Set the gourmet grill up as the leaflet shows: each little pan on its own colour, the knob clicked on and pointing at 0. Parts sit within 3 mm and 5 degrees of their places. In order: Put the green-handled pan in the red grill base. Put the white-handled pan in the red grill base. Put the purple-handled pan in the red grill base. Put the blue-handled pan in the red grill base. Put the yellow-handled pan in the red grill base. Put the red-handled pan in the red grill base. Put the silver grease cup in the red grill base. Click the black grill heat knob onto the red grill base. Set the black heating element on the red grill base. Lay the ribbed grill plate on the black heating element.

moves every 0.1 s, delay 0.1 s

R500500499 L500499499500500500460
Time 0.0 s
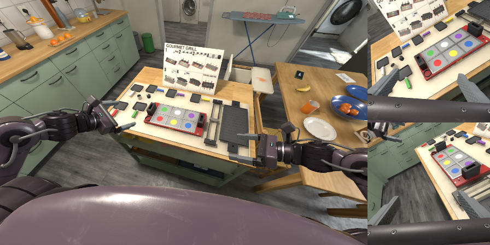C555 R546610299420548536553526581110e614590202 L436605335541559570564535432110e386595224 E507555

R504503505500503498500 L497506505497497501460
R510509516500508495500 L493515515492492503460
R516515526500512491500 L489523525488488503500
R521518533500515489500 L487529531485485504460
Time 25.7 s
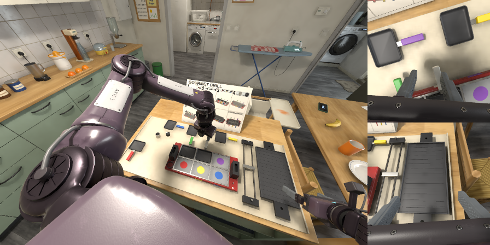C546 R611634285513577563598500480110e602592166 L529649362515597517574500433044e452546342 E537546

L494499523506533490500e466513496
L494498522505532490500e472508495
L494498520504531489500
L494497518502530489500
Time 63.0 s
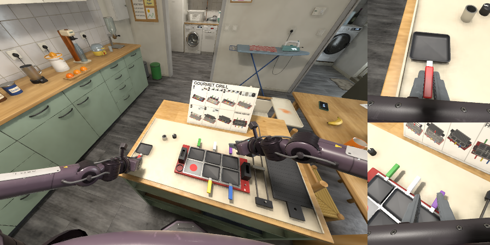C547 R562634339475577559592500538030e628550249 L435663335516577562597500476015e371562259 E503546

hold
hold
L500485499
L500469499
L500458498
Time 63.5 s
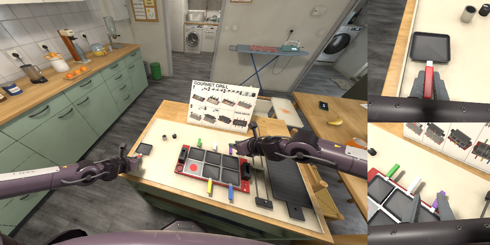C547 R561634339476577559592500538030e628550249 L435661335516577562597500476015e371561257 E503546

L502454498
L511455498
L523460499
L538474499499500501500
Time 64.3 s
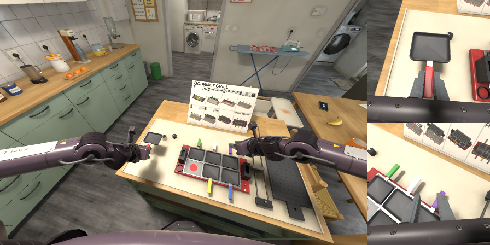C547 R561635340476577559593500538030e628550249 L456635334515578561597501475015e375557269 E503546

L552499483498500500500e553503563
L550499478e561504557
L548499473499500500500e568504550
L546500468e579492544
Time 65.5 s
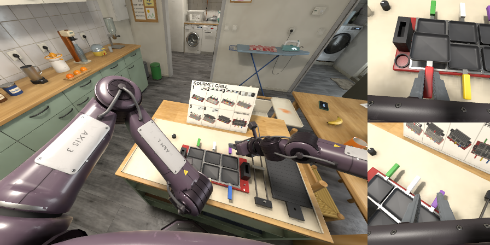C546 R561634339475577559592500538030e627550250 L506648305515580557596501474015e459547310 E503546

hold
hold
hold
hold
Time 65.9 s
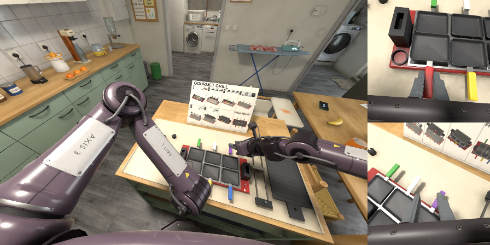C547 R561634339475577559592500538030e627550249 L507653304515581557596500474015e461549310 E503546

hold
hold
hold
hold
L498501499
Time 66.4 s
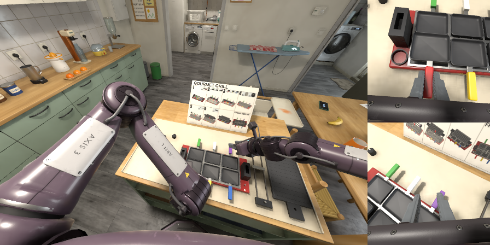C547 R561634339475577559592500538030e627550249 L507652304515581557596500473015e460549310 E503546

L498504499
L498506499499500500500
L499506498
L499504499501500499500
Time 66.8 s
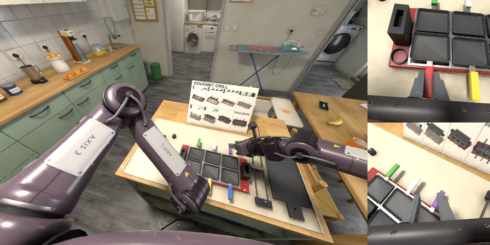C547 R561634339475577559592500538030e627550249 L506655304515581556596500474015e460550310 E503546

L499503500502500499500
L499504500505500499500
L499506498507500498500
hold
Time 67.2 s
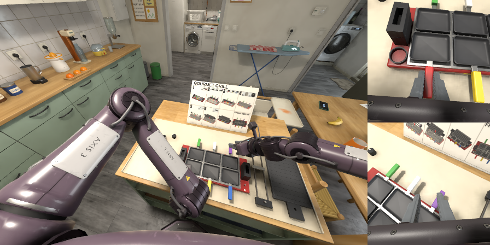C547 R561634339475577559592500538030e627550249 L506657305517578560596500473015e462553310 E503546

hold
L499500499500500500500
L499500499
hold
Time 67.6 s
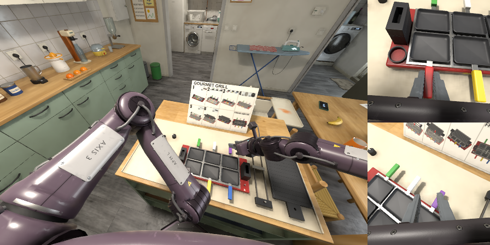C547 R561634339475577559592500538030e627550249 L506658305517576562596500473015e465555309 E503546

L499500499500500500515
L499499499
hold
hold
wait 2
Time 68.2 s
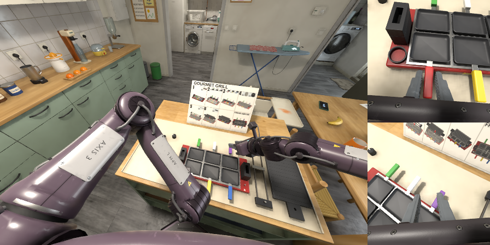C547 R561635339475577559592500538030e627550249 L506657305517576562596500473030e465555309 E503546

hold
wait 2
L499486499
L497472500500500500530
L491466508e486463501
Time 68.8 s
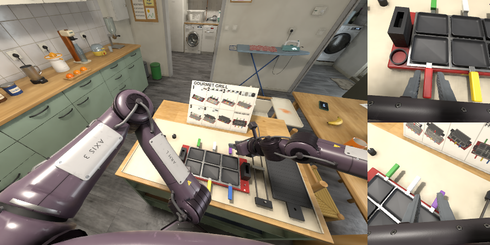C547 R561635339475577559592500538030e627550249 L506653305517576562596500473030e464554309 E503546

L485468518e476453500
L477479530e451466503
L470492538
L467499542
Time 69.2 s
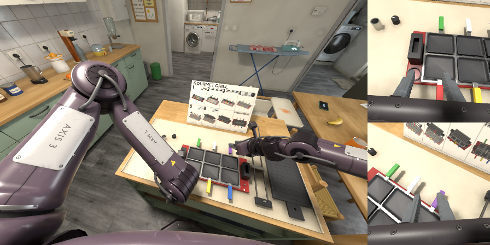C546 R561634339475577559592500538030e627550250 L498642315517576562596500473058e451538310 E503546

L468499542e430493492
L470499541e426508488
L469499540500500500500e431516483
L469499541e438519478
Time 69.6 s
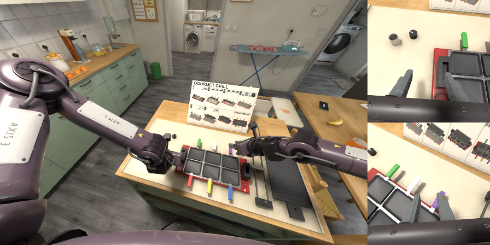C547 R561634339475577559592500538030e628550249 L485642334517576562597500474060e421535306 E503546

L469499542e448522477
L468500542e459522478
L469502540e467525479
L475511535e482525490
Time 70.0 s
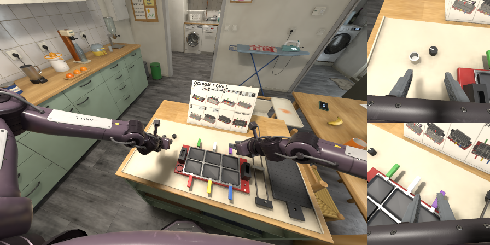C547 R561634339475577559592500538030e628550249 L471642353517576562597500474060e398544297 E503546

L483520528e495523499
L492524518e501522503
L499523509e507518505
L502514503e506509506
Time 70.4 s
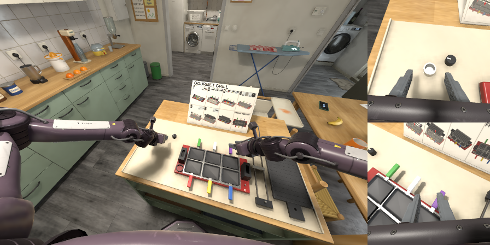C547 R561634339475577559592500538030e628550249 L465652364517577562597500474060e393555294 E503546

L501504499e502503503
hold
hold
hold
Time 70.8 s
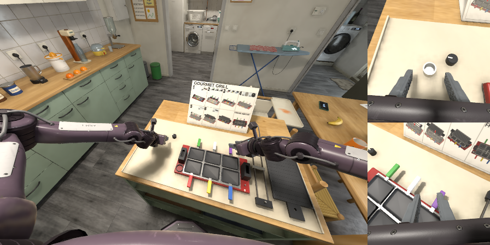C547 R561634339475577559592500538030e628550249 L465654365517576562596500474060e394557295 E503546

hold
hold
L500500499
hold
L500499499
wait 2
L502506505
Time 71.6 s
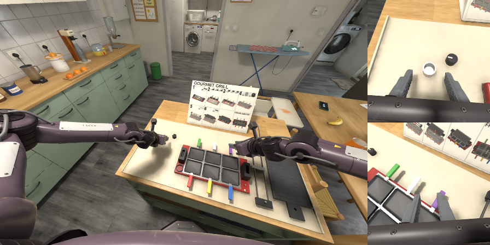C547 R561634339475577559592500538030e628550249 L465654365517576562596500474060e395557295 E503546

L503512510500500500460
L504514512500500500460
L504512511500500500460
L502507505
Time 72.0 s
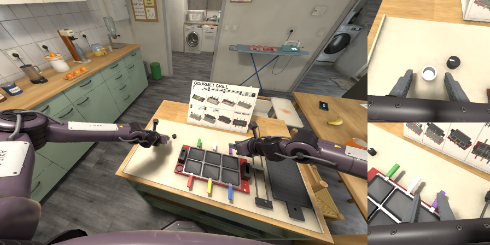C547 R561634339475577559593500538030e628550249 L467659369517576562596500474060e398560298 E503546

L500501500500500500460
L499499498500500500460
hold
hold
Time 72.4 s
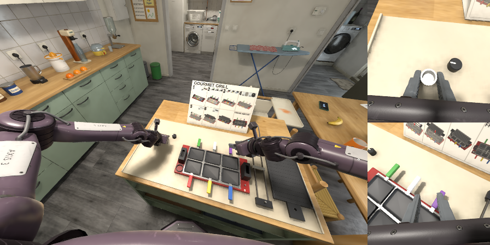C547 R561634339475577559592500538030e628550249 L468660370517577562596500474029e400561299 E503546

hold
hold
L499499499
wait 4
L499499499
hold
L499499499
hold
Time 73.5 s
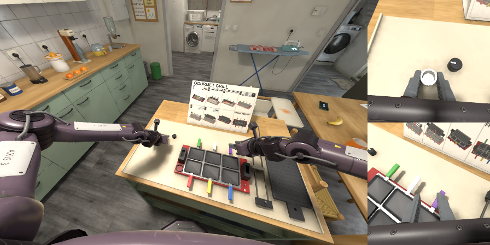C547 R561634339475577559592500538030e628550249 L467660370517577562596500474029e400561299 E503546

L499499499
L499497499
L499487499
L499475499
L499464499
L500457498
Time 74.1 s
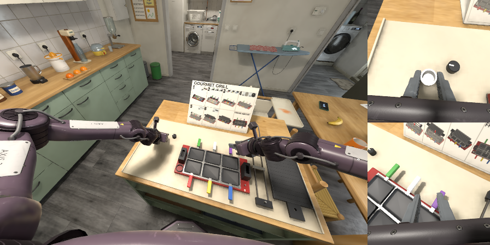C547 R561634339475577559592500538030e628550249 L467655370517577562596500474029e398558297 E503546

L503456494e494481495
L506460487e496482496
L512471475e499486498
L517481464e502491501
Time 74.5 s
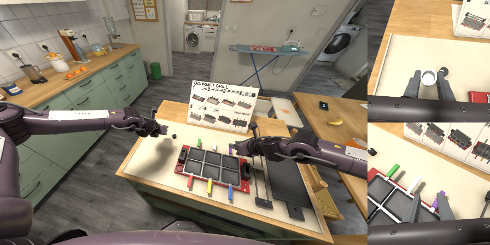C547 R561634339475577559592500538030e628550249 L469636368517577562596500473029e394550294 E503546

L521491458e507495505
L522498456
L522500455
L522500455
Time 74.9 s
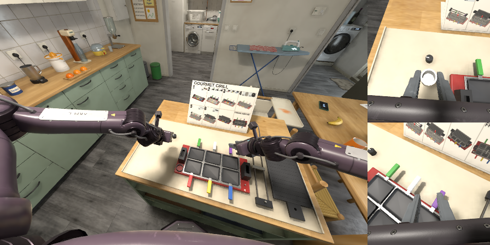C547 R561634339475577559592500538030e628550249 L477631351517576562596500474029e396547296 E503546

L522500455
L522501456
L520508460e541506523
L517516465
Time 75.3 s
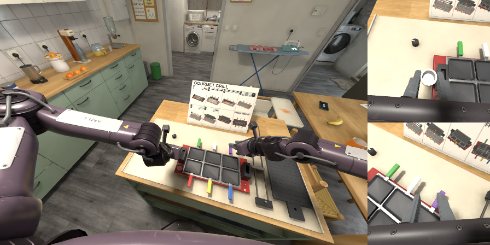C547 R561634339475577559592500538030e628550249 L487632331517577562596500473029e407549303 E503546

L512527475
L506534486
L501532494
L499524497
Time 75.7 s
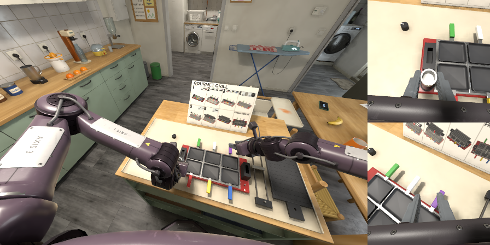C547 R561635339475577559593500538030e627550249 L493643320517577562596500474029e420557309 E503546

L498512498
L499503499
hold
hold
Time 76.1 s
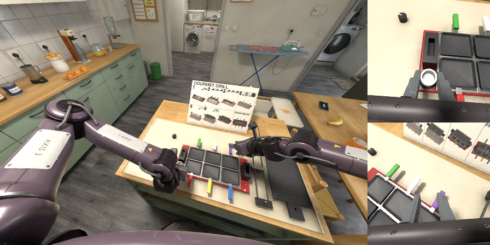C547 R561634339475577559592500538030e628550249 L493650320517577562596500474029e421560309 E503546

hold
hold
L499504498
L499509498
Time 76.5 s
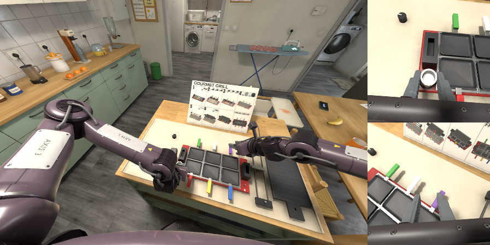C547 R561634339475577559592500538030e628550249 L493650320517577562596500474029e421560309 E503546

L499510498
L499509498
hold
hold
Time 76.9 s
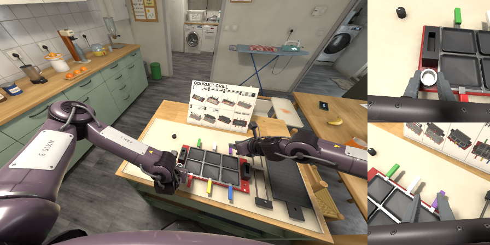C547 R561634339475577559592500538030e628550249 L493655320517577562596500474029e421562309 E503546

L499500499
hold
hold
L499499499500500500510
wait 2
L500499498
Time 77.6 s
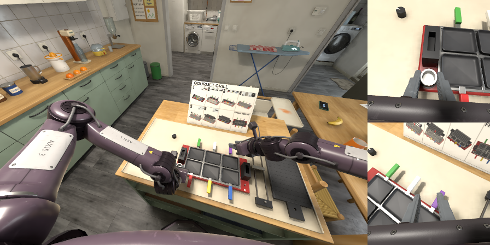C547 R561634339475577559592500538030e628550249 L493655320517577562596500474029e421561309 E503546

hold
hold
L499499499
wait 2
L499486499e499494501
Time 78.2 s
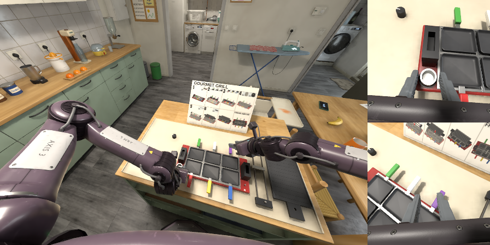C547 R561634339475577559592500538030e628550249 L493654319517577562596500474039e421562309 E503546

L498472501500500500517
L496467509500502500500
L494469516500505500500
L495480517499512500500
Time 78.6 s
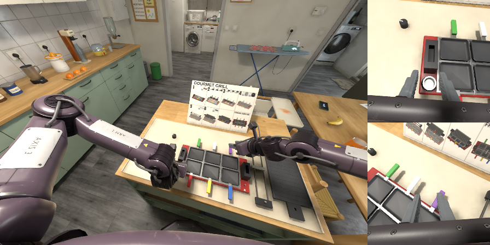C547 R561634339475577559592500538030e627550249 L492643322518577561596500471039e418557308 E503546

L496492516498519501500e461473479
L496497519498523501500e465478478
L495498526498527500500e463494475
L493499533498530500500e466507476
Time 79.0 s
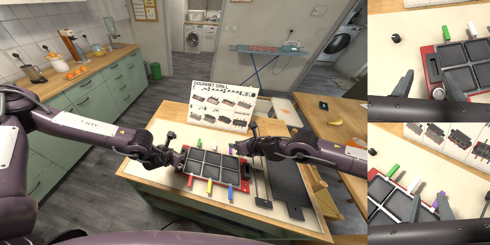C547 R561634339475577559592500538030e628550249 L491640331534579551583500445056e403545300 E503546

L490499536499531501500e480508485
L488500536499530501500e492507494
L489500535499530501500e504503504
L489501534499531502500
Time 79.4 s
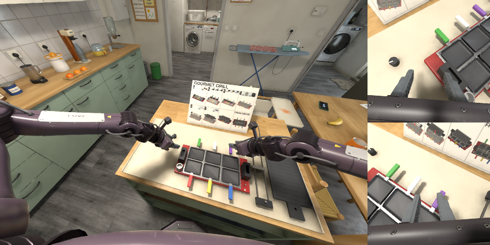C547 R561634339475577559592500538030e628550249 L487639347551581529550500413056e393547293 E503546

L489500534499531503500
L488500533500530503500
L488499533500530502500
L488501530500529502500
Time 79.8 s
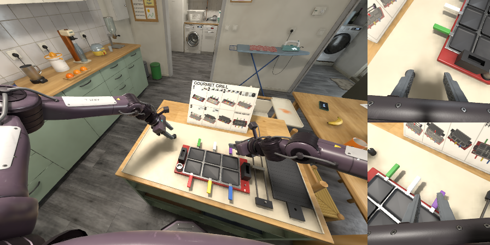C547 R561634339476577559593500538030e628550249 L481640363556583503504500400056e403546300 E503546

L490504524500527502500
L493509518501522502500
L498522513501512501500
L500532509
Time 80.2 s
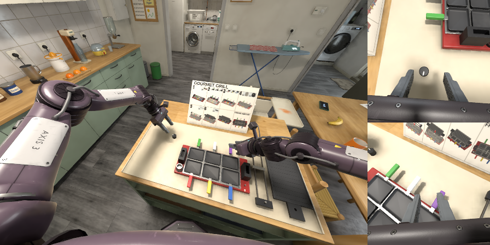C547 R561634339475577559593500538030e628550248 L478644373551584483468500405056e424548309 E503546

L501533503
L501525499
L500513497
hold
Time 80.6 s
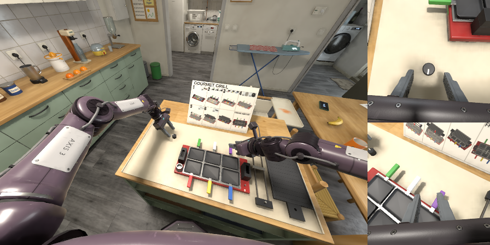C547 R561634339475577559593500538030e628550248 L479656375551584482467500406056e433560311 E503546

hold
hold
hold
L503505498500498500500
L507511496500496500460
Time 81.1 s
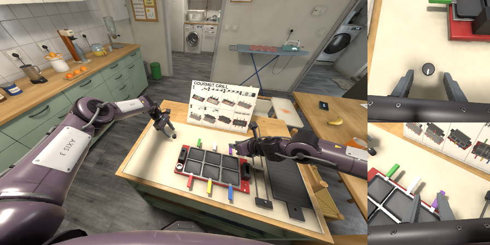C547 R561634339475577559592500538030e628550248 L479657375551585483467500406056e433561311 E503546

L508513495500495500460
L507512496500495500460
L504507497
hold
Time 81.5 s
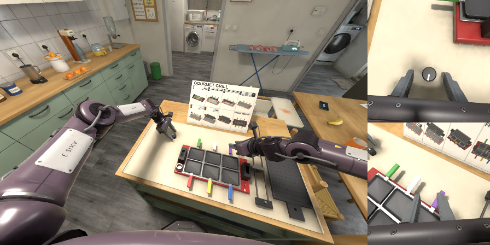C547 R561634339475577559592500538030e628550248 L482662374551585486474500404056e433564311 E503546

L499499498500500500460
L499499498500500500470
hold
hold
hold
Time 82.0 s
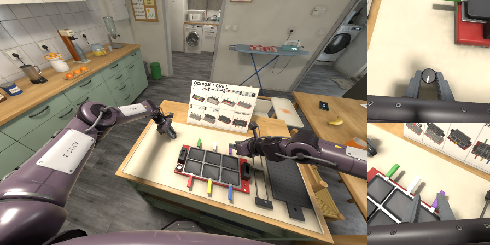C547 R561634339475577559592500538030e628550248 L483663374551585486474500403027e434565311 E503546

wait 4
L498499497
hold
hold
hold
L499488498
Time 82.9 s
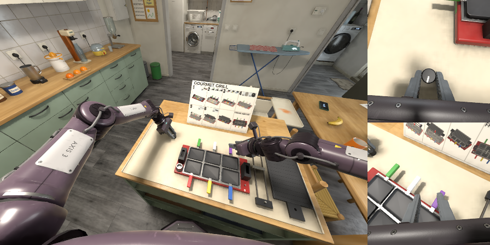C547 R561634339475577559592500538030e628550248 L483663374551585486474500403027e433564311 E503546

L499476498
L499465499
L499461498500500500500
L499465498e495484499
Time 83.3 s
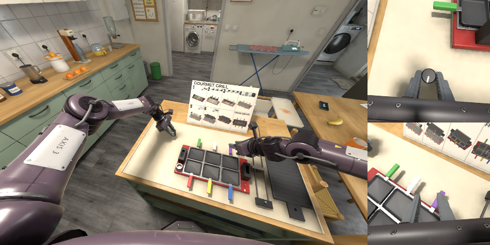C547 R561634339475577559592500538030e628550248 L483654374551585486474500403027e429557311 E503546

L499475498e498491500
L499488498
L499496499
hold
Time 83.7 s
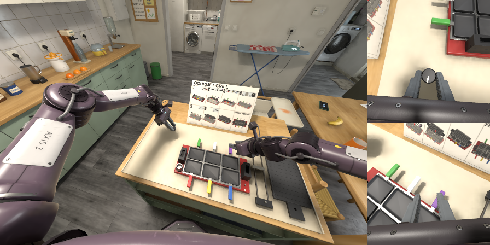C547 R561634339475577559592500538030e628550248 L483643374551585486474500403027e426550310 E503546

hold
hold
B499496499
B498488498
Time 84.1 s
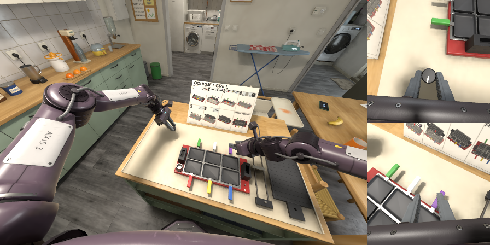C547 R561634339475577559592500538030e628550248 L483643374551585486474500403027e427550310 E503546

B496479497
B494470495
B493463493
L503498497 B492456492
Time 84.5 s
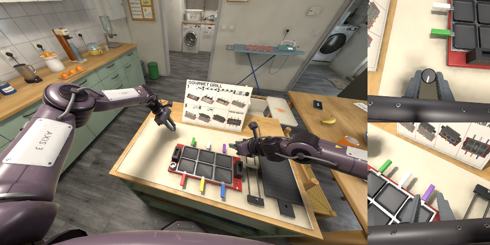C547 R562634339476577559593500538030e627550249 L484643373552584486474500403027e426550310 E503546

B491451491
B490447491
B489444490
B489442490
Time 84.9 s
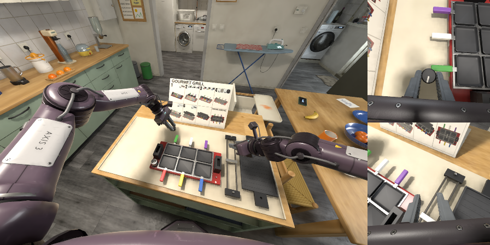C547 R561634339476577559593500538030e625550249 L483643373551585486474500403027e423550310 E503546

B489441489
B489442489
B489444490
B489446491
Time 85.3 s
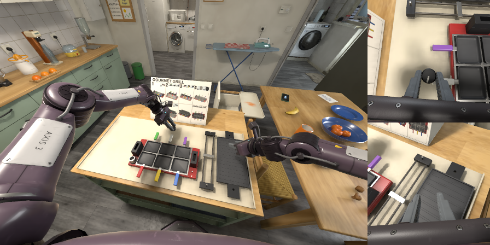C547 R561634339475577559592500538030e624550249 L483643373551585486474500403027e422550310 E503546

B490451491
B492456492
B493463493
B494470495
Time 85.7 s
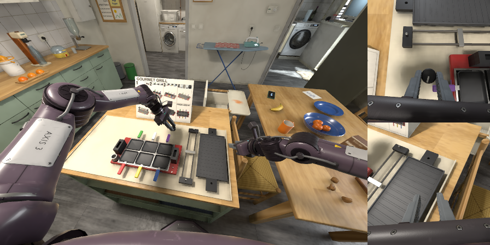C547 R560634339475576559592500538030e625550250 L482642374551585486474500403027e423550311 E503546

B496478496
B498486498
hold
hold
